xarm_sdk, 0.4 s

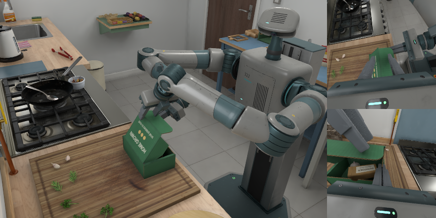R 658 -79 1019, 92 -4 -40, -5 -100 -2, 2. L 663 -27 1110, 2 -58 -81, -100 2 -4, 49. Base. Camera 1078 783 1686, -44 -74 -52, -86 50 1
right.set_servo_cartesian([657.6, -78.7, 1019.5, -177.0, -66.3, -5.7])
right.set_gripper_position(11)
left.set_servo_cartesian([663.5, -26.9, 1110.0, -177.4, -35.4, -92.4])
left.set_gripper_position(327)
base.move(0.0, 0.0, 0.0)

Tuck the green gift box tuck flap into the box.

right.set_servo_cartesian([658.9, -79.3, 1020.7, -176.7, -65.8, -6.1])
right.set_gripper_position(0)
left.set_servo_cartesian([672.1, -26.8, 1086.4, -177.8, -35.1, -92.5])
left.set_gripper_position(331)
base.move(-0.1, 0.1, 0.0)
